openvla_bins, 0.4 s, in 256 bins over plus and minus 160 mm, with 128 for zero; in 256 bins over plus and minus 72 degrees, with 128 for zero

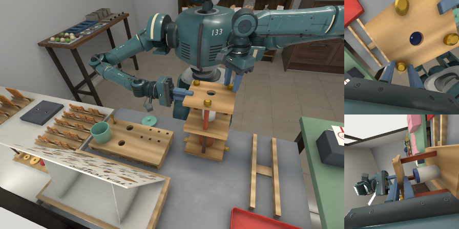R 65 -70 644, 94 18 -29, 8 72 69, 12. L 214 -107 633, 7 72 69, -45 -60 67, 35. Base. Camera 1418, -7 -72 -69

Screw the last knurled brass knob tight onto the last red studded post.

128 128 128 128 128 128 1 128 128 128 121 64 66 80 128 128 128
